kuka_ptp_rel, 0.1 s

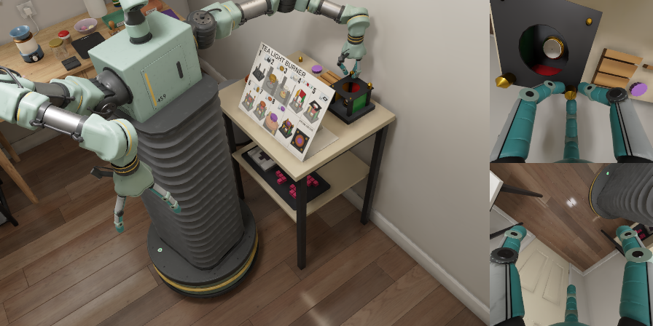R joints -17 137 15 116 -72 77 99, 389 -345 392, 0 0 -100, 0 100 0, 142, tips 0 -82 147, 71 41 147, -71 41 147. L joints 71 82 -89 63 -110 87 164, 359 692 130, -1 0 -100, -88 -48 1, 25, tips 0 21 146, 18 -10 147, -18 -10 147. Torso joints 449. Base. Camera 1050 -594 1235, -49 45 -75, 75 65 -10

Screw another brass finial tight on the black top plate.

L: GRIP(18.2)
L: SET_thumb({thumb_x 0.0, thumb_y -4.1, thumb_z 1.0})
L: SET_index({index_x -4.7, index_y 2.5, index_z -0.1})
L: SET_middle({middle_x 5.1, middle_y 3.1, middle_z 0.0})
